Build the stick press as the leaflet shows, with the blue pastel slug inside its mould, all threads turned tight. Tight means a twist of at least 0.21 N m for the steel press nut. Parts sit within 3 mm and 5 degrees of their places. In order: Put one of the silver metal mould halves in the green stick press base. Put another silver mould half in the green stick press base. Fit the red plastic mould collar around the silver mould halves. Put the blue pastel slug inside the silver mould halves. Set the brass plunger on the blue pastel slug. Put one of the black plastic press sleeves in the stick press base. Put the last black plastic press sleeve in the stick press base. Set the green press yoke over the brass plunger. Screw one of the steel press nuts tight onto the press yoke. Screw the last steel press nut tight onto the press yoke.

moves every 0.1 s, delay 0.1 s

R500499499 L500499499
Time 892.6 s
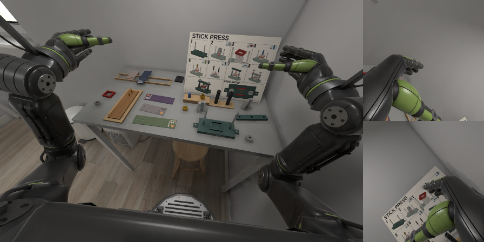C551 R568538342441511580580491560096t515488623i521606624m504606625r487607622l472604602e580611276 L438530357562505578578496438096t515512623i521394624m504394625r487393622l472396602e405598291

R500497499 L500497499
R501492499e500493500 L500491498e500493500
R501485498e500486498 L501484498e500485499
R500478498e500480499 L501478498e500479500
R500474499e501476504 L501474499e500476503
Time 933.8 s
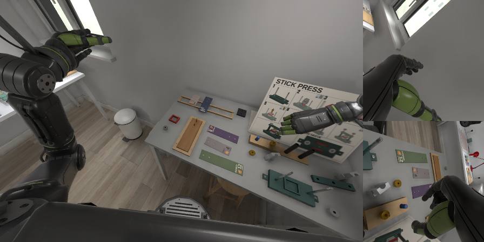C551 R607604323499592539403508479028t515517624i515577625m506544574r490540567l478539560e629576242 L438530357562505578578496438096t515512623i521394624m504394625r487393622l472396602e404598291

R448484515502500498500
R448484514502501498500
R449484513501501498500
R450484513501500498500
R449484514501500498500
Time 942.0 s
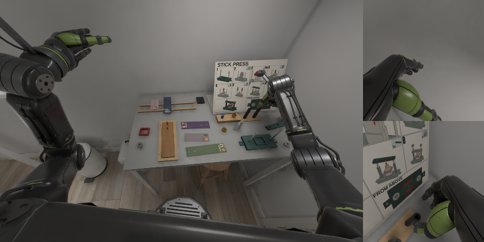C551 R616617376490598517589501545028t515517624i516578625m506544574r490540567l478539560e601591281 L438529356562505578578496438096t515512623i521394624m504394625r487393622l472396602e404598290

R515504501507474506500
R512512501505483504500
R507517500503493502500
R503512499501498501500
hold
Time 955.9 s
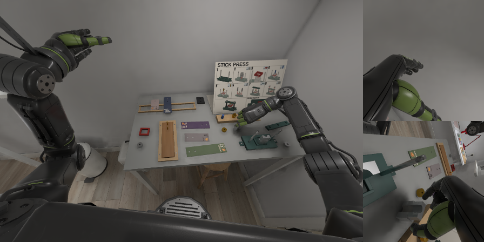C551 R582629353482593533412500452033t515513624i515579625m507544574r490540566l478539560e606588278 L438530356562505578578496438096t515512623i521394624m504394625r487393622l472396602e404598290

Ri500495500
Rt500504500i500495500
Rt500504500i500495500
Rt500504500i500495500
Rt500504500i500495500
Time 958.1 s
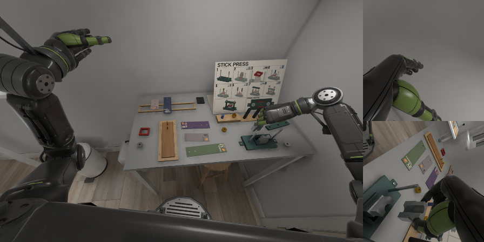C551 R598615339496592538401501486019t515522624i515567625m507544564r490541557l479540552e622584255 L438530356562505578578496438096t515512623i521394624m504394625r487393622l472396602e404598291

R507517493500503500500r499501499
R502508498
hold
hold
hold
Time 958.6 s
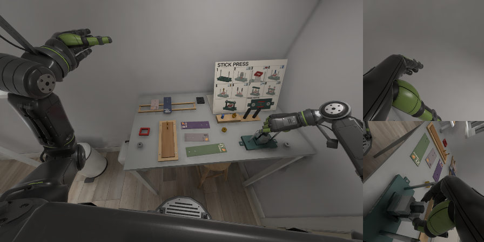C551 R603621334498593538400501494019t515522624i515567625m507545562r490542556l478541551e624585247 L438530357562506578578496438096t515512623i521394624m504394625r487393622l472396602e404598290

hold
R499499496500499500500
R499500494501498500500
R499501494
R499502496
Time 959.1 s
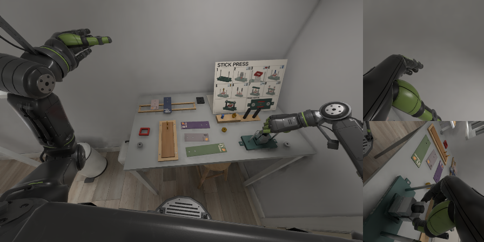C551 R603621333498592538400501493019t515522624i515567625m507545562r490542556l478541551e625585246 L438530357562505578578496438096t515512623i521394624m504394625r487393622l472396602e404598290

R500504498
R500505499
R499505499t500517496i503483495r500501500l500501500
R499505499
R499504499
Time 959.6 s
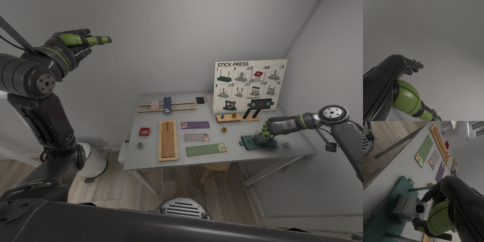C551 R603624332498592538400501492019t515522624i515567625m507545562r490542556l478541551e624586245 L438530357562505578578496438096t515512623i521394624m504394625r487393622l472396602e404598291

R499504499
hold
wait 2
Rt500509498i501492498
Rt501500500i500499500
Rt500498500i500502500
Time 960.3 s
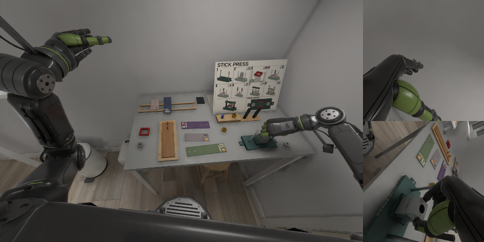C551 R603626332498592538400501492019t514522624i515567625m507545562r490543556l478542551e624586245 L438530357562505578578496438096t515512623i521394624m504394625r487393622l472396602e404598291

R500497499t500496500i500504500
R500486499t500490500i500512500m500499503r500499502l500499501
R499472499t500478500i500525500m500499506r500499504l501498505
R498461499t500478500i500525500m499500507l500499503
R494458499t500485500m499500506r500499507l501498505
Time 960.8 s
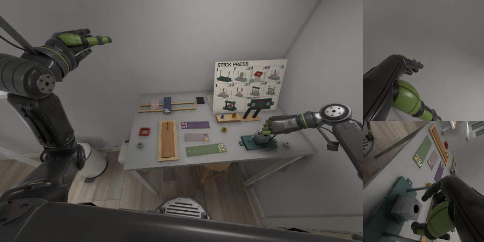C551 R603620332498592538400501492036t514511624i515580626m507544565r490542558l478541553e625584246 L438530357562505578578496438096t515512623i521394624m504394625r487393622l472396602e404598291

R478470501m500500506r500499505l501499504
R461485503t501499500i500503500r500499505
R450496504500501501500i500501500
R447502504m500500501l500500501
R446505504501501500500l500500501
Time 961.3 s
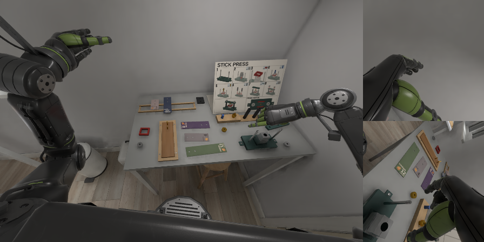C551 R588608334498592538400500493060t515496624i515598625m507544573r490540565l479539558e624584251 L438530357562505578578496438096t515512623i521394624m504394625r487393622l472396602e404598291

R446504504
R446504503501501501500
R446505503501501501500
R447505504501501500500
R447504504501501500500
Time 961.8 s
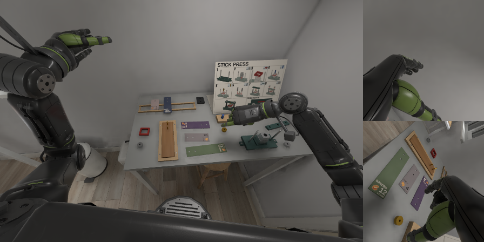C551 R559611337498592539400500495060t515496624i515598625m506544574r490540566l479539559e615592261 L438530357562505578578496438096t515512623i521394624m504394625r487393622l472396602e404598291

R446504504501501501500
R447505504501501501500
R447505503501501500500
R447504503501502500500
R447504503
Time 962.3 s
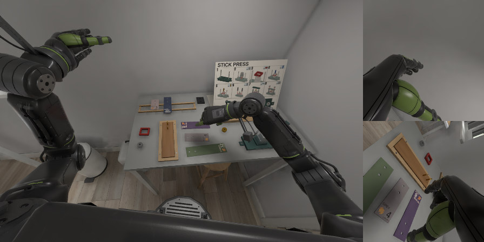C551 R529614340499592540400501497060t515496624i515598625m506544574r490540566l479539559e600599275 L438530356562505578578496438096t515512623i521394624m504394625r487393622l472396602e405598290

R447505504501501501500
R447505504502501501500
R447504504
R448504503501501500500
R448505503501502500500
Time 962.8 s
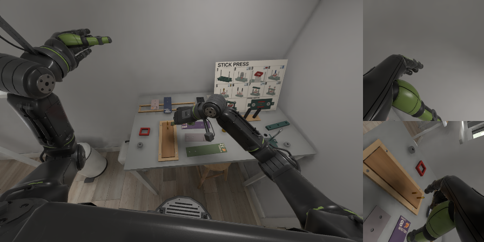C551 R499617343500591542400501499060t515496624i515598625m506544574r490540566l479539559e579602286 L438530356562505578578496438096t515512623i521394624m504394625r487393622l472396602e405598290

R448505504
R448505504501501501500
R448505504e458492509
R448507503e464482514
R450512503e469474516
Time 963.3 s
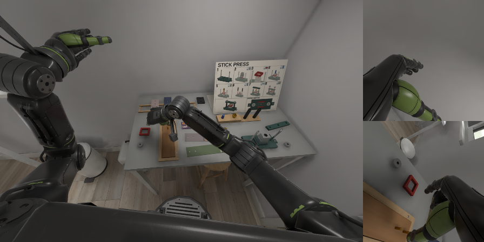C551 R470621346502590543400501501060t515496624i515598625m506544574r490540566l479539559e555600293 L439530356562505578578496438096t515512623i521394624m504394625r487393622l472396602e405598290

R454517503501501501500e470474514
R467521502e476480509
R482522500e485488505
R493513500500500501500e493493502
hold
